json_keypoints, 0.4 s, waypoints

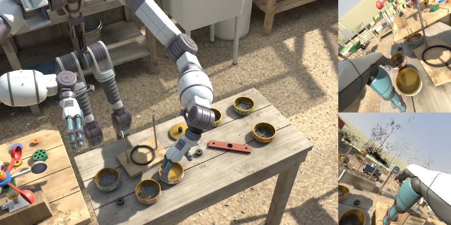R 572 -279 1024, 57 -23 -79, 74 -30 61, 119, tips 21 -14 152, 33 129 154, 9 130 155. L 806 21 866, 1 1 -100, -15 99 0, 119, tips 21 12 152, 34 -128 154, 9 -128 155. Base. Camera 1568 -449 2088, -61 36 -71, 55 83 -5
{"right": {"points": [503.9, -251.6, 1118.7, 520.7, -258.1, 981.2, 622.9, -299.4, 1065.9], "thumb": [21.4, -13.7, 151.9], "index": [33.2, 129.5, 153.7], "middle": [8.9, 130.2, 154.5]}, "left": {"points": [804.9, 20.6, 985.7, 795.6, 90.0, 866.0, 816.7, -47.4, 865.5], "thumb": [21.2, 11.8, 152.4], "index": [33.7, -127.8, 154.1], "middle": [8.9, -127.9, 154.6]}, "base": [0.0, 0.0, 0.000]}

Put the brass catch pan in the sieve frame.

{"right": {"points": [503.8, -251.8, 1118.9, 520.7, -258.2, 981.4, 622.9, -299.5, 1066.2], "thumb": [21.2, -13.5, 151.9], "index": [32.4, 129.6, 153.6], "middle": [8.3, 130.3, 154.5]}, "left": {"points": [791.1, 14.9, 987.7, 801.0, 84.5, 868.2, 781.7, -53.2, 867.3], "thumb": [21.3, 11.8, 152.5], "index": [33.6, -127.3, 154.6], "middle": [8.8, -127.2, 154.7]}, "base": [0.9, 0.5, 0.001]}
